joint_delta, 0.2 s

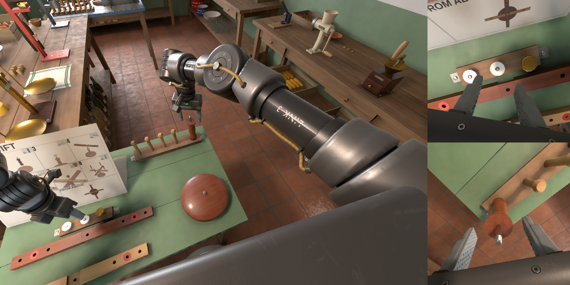R joints 92 -13 -140 33 -58 41 -10, 674 -75 152, 1 -1 -100, 38 92 0, 70. L joints 94 56 -126 117 -60 -12 -56, 404 384 96, 0 0 -100, -41 -91 0, 48. Torso joints 815. Base. Camera 121 -20 703, 58 -17 -80, -28 -96 0

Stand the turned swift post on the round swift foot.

R478492482477516506504500 B500500500
